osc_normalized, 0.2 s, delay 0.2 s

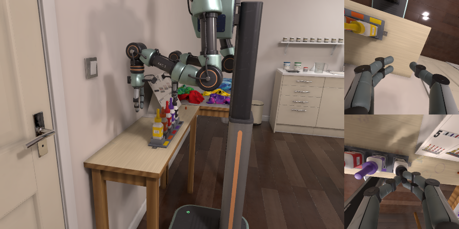R 283 -243 186, 3 -9 -100, 21 -97 10, 2, tips 0 -9 145, 12 11 146, -12 9 147. L 328 254 234, 0 0 -100, -22 98 0, 34, tips 0 26 145, 12 -25 146, -12 -25 146. Base. Camera -63 1238 513, 23 -93 -28, -97 -24 2

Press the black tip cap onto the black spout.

[0.000, 0.001, -0.018, 0.000, 0.000, 0.000, 1.00, 0.000, 0.000, 0.000, 0.000, 0.000, 0.000, 0.000, 0.000, 0.000, 0.000, 0.000, 0.000, 0.000, 0.000, 0.000, 0.46, 0.000, 0.000, 0.000, 0.000, 0.000, 0.000, 0.000, 0.000, 0.000, 0.000, 0.000, 0.000]
